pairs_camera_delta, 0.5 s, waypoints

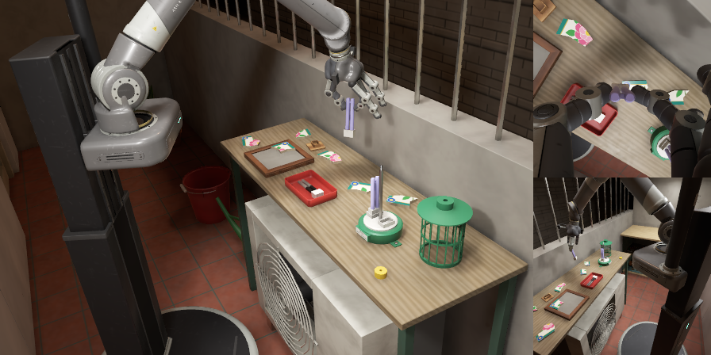R 261 -228 1579, 26 71 65, 85 15 -51, 20, tips 0 -23 175, 30 94 176, 0 20 177, -30 98 175. Base. Camera 883, -10 -86 -50

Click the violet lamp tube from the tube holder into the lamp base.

position x=+64 y=+76 z=-168 rotation rx=-1.2 ry=-30.5 rz=-14.8 grip=-15 thumb thumb_x=+0 thumb_y=+21 thumb_z=-9 index index_x=+0 index_y=+0 index_z=+0 middle middle_x=+0 middle_y=-34 middle_z=-17 ring ring_x=+0 ring_y=+0 ring_z=+0 | base forward=+0 left=+0 turn_left=+0.0
